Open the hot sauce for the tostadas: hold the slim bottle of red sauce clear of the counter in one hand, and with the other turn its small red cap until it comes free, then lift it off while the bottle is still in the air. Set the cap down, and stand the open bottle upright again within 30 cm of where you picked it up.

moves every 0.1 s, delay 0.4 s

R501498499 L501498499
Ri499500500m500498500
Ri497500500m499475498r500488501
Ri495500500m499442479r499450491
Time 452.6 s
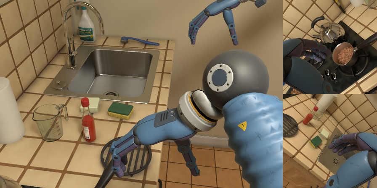C535 R561594465500600500401500514116t515473639i523611642m506611642r489611637e695521515 L510601338500600500599500486116t515527639i523389642m506389642r489389637e580606235

Ri494500500m500433453r500428464
Ri495500500m501456450r502441437
Rm502483464r502473446
hold
Rm500499493r501500492
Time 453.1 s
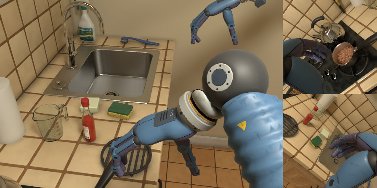C535 R561594465500600500401500514107t515473639i520611642m505579637r489590637e695521515 L510601338500600500599500486116t515527639i523389642m506389642r489389637e580605235

Rt500501500m500500497
Rt500504502i500496500 L500501503502499501500t500497501i500504500m500504500r500504500
Rt500507503i500493500 L499504510504498502500t500494502i500507500m500507500r500507500
Rt500509502i500490500 L496509522507495504500t500491502i500510500m500510500r500510500
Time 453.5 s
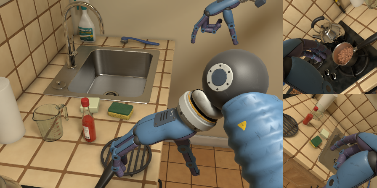C535 R561594465500600500401500514085t515473639i515611642m507534584r491531572e695521515 L510601338500600500599500486116t515527639i523389642m506389642r489389637e580605235

Rt500510501i500490500 L493514534510493506500t500492501i500505500m500505500r500505500
Rt500508502i500490500 L492517542513491508500i500505500m500505500r500505500
Rt500510500i500490500 L491518544514491508500t500495501m500502500
Rt500509500i500490500 L491518544514491508500t500489502i500507500m500504500e492521523
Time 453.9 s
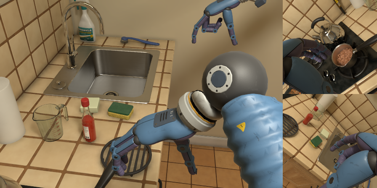C535 R561594465500600500401500514078t515477640i515607642m507534581r491531570e695521515 L510602340499600503599501487115t515524640i523393642m506393642r489393637e580607236

Rt500509500i500495500 L491518543513491508500t500501500i500501500m500501500e492522526
Rt500505500i500495500 L492519542513490508500i500499500e493526528
Rt500505502i500495500 L491519542514490508500e494529530
R501498498t500513503i501481498m500500497r500501497 L490520542514491509500e495529531
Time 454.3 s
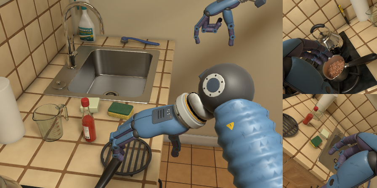C535 R561594465500600500401500514060t515489643i515593642m507534581r491531570e695521515 L505610358488597519599512501099t515515641i523401642m506400642r490400637e576616244

Rt500496497i500499500m500500499r499500500 L490521542514491509500e496530532
Rt500493495m500500501r500500501 L490520541514491508500e497530535
Rt500493496 L490520541514490508500e499530537
Rt500500499i500502500m500500501 L489521540514490508500e501530538
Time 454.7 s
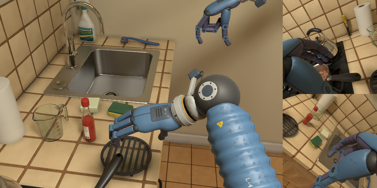C535 R561594465500600500401500514047t515497644i515585642m507534581r491531570e695521515 L500618378473590535596522518099t515515641i523402642m506402642r490401637e573625255

Rt500505501 L489521539514491509500e502530539
Rt500513503i500486498m500500498r500500498 L489522537514491509500e504530539
Rt500501500i499500500m500500499r500499500 L488522535514490508500e506530541
Rt500504501i500499500 L488521534514490508500e507526542
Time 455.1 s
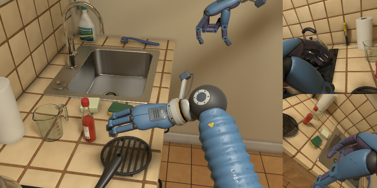C535 R561594465500600500401500514050t515494642i515583642m507534580r491532570e695521515 L494627397458577547589527536099t515516641i523402642m506402642r490401637e572637270

Rt500496499i500508501m500500501r500500501 L488523533514490508500e508525543
L486523529514490509500e510524542
L484523524514490509500e511522540
L483523516513491508500e511519534
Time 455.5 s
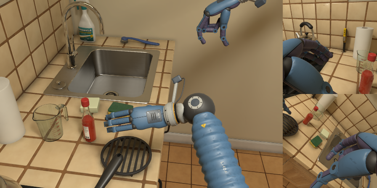C535 R561594465500600500401500514038t515502644i515576641m507535580r491532569e695521515 L488636414442561554580528554099t515516641i523402642m506402642r490401637e573649286

L484522507511492507500e511517526
L486517499509494505500e508512517
L490510495506496503500
L494505494503498502500
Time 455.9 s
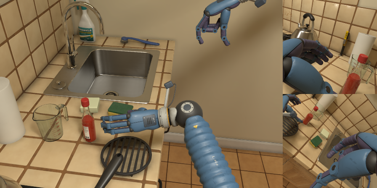C535 R561594465500600500401500514045t515499643i515584642m507535580r491531570e695521515 L480645427428542556568524570099t515516641i523402642m506402642r490401637e577659303

L499501497
hold
hold
hold
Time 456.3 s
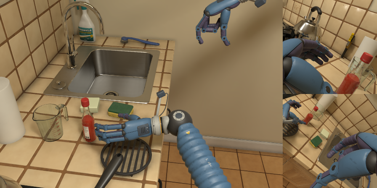C535 R561594465500600500401500514046t515499643i515584642m507535580r491531570e695520515 L474653429421529553559519578099t515516641i523402642m506402642r490401637e581665309

hold
L501497498
R502497497 L501496497
R502496497 L501495497
hold
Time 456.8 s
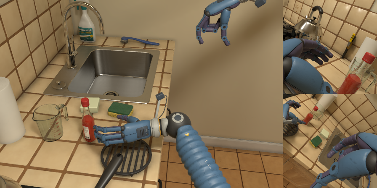C535 R561594465500600500401500514046t515499643i515584642m507535580r491531570e695521515 L473654428420528553559519579099t515516641i523402642m506402642r490401637e581665310

hold
R501498498
hold
L498500500t500497500i500504500m500504500r500504500
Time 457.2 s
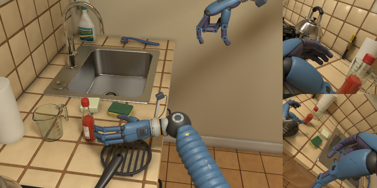C535 R562594464500600500401500514046t515499643i515584642m507535580r491531570e695520515 L473653428420528553559519579099t515516641i523402642m506402642r490401637e581665309

L494503503501500500500t500496503i500507500m500507500r500507500
L487507507t500491500i500510500m500510500r500509500
L479512512t500490500i500510500m500510500r500510500e500492526
L473513515500499500500t500489499i500510500m500510500r500511500e500487533
L471512517i500510500m500510500r500511500e500482537
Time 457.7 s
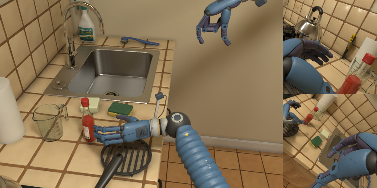C535 R562594464500600500401500514046t515499643i515584642m507535580r491531570e695520515 L472653428420528553559519579095t515514642i523404642m506404642r490403637e581665310

L472511519i500511500m500511500r500511500e497473538
L471509519t500495499i500505500m500505500r500505500e496463540
L474508518t500495500i500504500m500504500r500504500e499463544
L480506519500500500500t500496501e505468548
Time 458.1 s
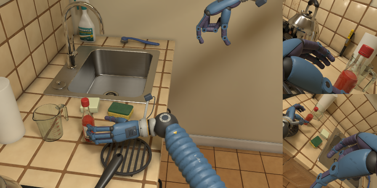C535 R562594464500600500401500514046t515499643i515584642m507535580r491531570e695520515 L462659434420527553558518579073t515505645i523417642m506417642r490417637e581662318

L487504517t500499500i500501500m500501500r500502500e510477545
L494501512t500490502i500506499m500503499r499500500e511486537
L498500506t500478502i499512497m500506498r500502500e510493526
Lt501467502i498517495m500509497r500499500e506496517
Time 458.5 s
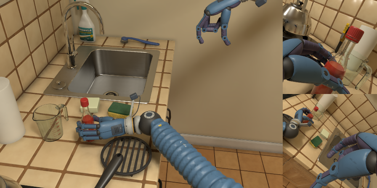C535 R562594464500600500401500514046t515499643i515584642m507535580r491531570e695520514 L450664443420527553558518579058t515498643i523426642m506425642r490425637e579649334

Lt500504499i500494501m500497501r500499500
Lt499515498i501489503r500499500
Lt499518497i501489503
Lt500507499i501496501
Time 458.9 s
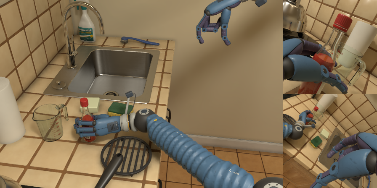C535 R562594464500600500401500514046t515499643i515584642m507535580r491531570e695520514 L447666449420527553559518579034t515482645i522435640m506431641r489427637e582643346

Lt501500500i500501500
L503498498t500498500
hold
Lt500499500
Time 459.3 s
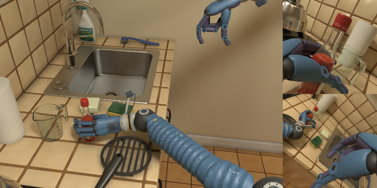C535 R562594464500600500401500514046t515499643i515584642m507535580r491531570e695520514 L447666448420527553558518579053t514493644i523424643m506426642r489425637e582643346

L502497499
hold
Lt500498500i500502500m500502500r500502500
Lt500495500i500506499m500505500r500505500
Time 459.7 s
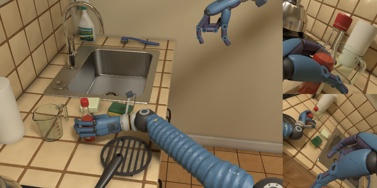C535 R562594464500600500401500514046t515499643i515584642m507535580r491531570e695520514 L447666448420527553558518579050t515491644i523426643m506426642r489426637e582643345

Lt500495500r500505500
Lt500495500i500505500m500505500r500505500
Lt499500500i500504500m500505500r500505500
Lt500501500i500504500m500505500r500505500
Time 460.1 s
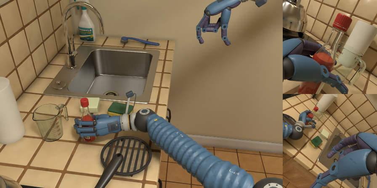C535 R562594464500600500401500514046t515499643i515584642m507535580r491531570e695520514 L447666448420527553558518579048t515490644i523427643m506427642r489427637e582643346

Li500499500m500505500r500505500
Lm500505500r500505500
Lm500505500r500505500
Lm500505500r500501500
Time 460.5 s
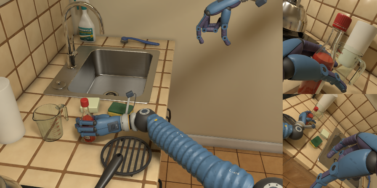C535 R562594464500600500401500514046t515499643i515584642m507535580r491531570e695520514 L447666448420527553558518579037t515485644i523433642m506434642r489434637e582643346

Lm500505500
Lm500505500
Lm500505500
Lm500505500
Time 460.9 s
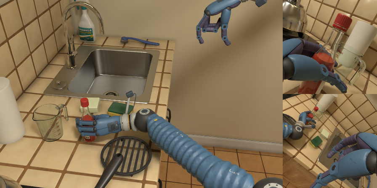C535 R562594464500600500401500514046t515499643i515584642m507535580r491531570e695520514 L447666448420527553558518579035t515486644i523432642m506441642r489439638e582643345

Lt500499500m501500500
Lt500483501i499508498m500503498r500503499
Lt501466500i498517495m500507496r500505498
Lt502457496i498521492m499512494r500507498
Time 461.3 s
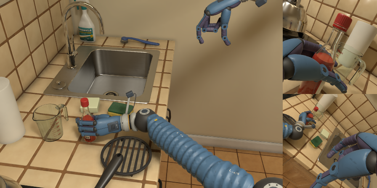C535 R562594464500600500401500514046t515499643i515584642m507535580r491531570e695520514 L447666448420527553558518579032t515486644i523432642m506447642r489438638e582643346

Lt502464495m499512494r501507497
Lr501507498
Li498516496
hold
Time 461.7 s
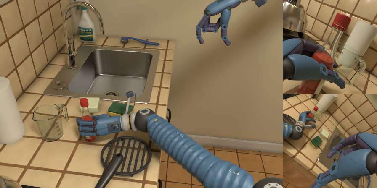C535 R562594464500600500401500514046t515499643i515584642m507535580r491531570e695520514 L447666448420527553558518579017t515474646i523437640m506448641r489440637e582643346

hold
R502497500498500501500 L501489499
R502495502496501501500 L503478499
R503493505493502501500 L511464501501501500500e494490490
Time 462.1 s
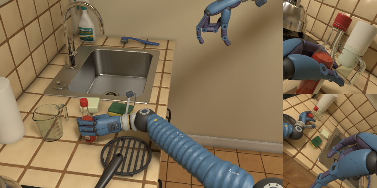C535 R562594464500600500401500514046t515499643i515584642m507535580r491531570e695520514 L447666448420527553558518579014t515472646i523438639m505449640r490442637e582643345

R504491506490503502500 L521456503501502500500e488483481
R505490506488503502500 L533460505501503500500e487485477
R505490507488503502500 L543469508501504500500e491495478
R504491507489503502500 L549479510501504500500m500510496r500506498e495503482
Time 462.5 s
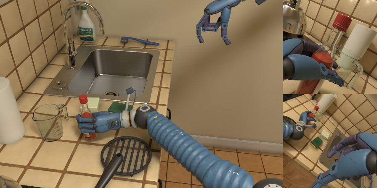C535 R562593465499600496401500515046t515499643i515584642m507535580r491531570e696522516 L448660449420527553558518579014t515472646i523438640m505449640r490442637e581642344

R503492506489503502500 L551483511501504500500e498507486
R503493505488503502500 L551487511501505499500e500510489
R504493505488503503500 L552487511501505499500e502514493
R504493505489503503500 L552486509502504499500e503514495
